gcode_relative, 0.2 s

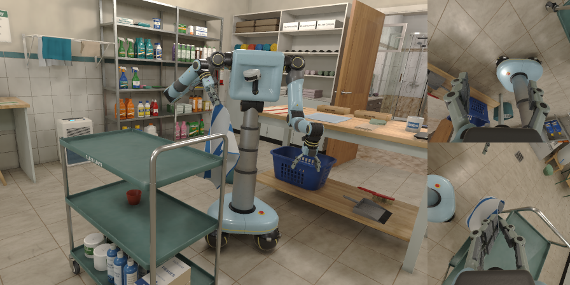R 388 -236 1049, 40 43 -81, 90 -3 43, 3. L 450 242 745, -23 0 -97, 0 -100 0, 104. Camera 1790 -269 1233, -96 2 -27, 0 100 6

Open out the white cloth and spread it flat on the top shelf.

T1 G91 G1 X-9.8 Y-11.1 Z-38.0 A-1.0 B4.5 C-7.1 S5.7
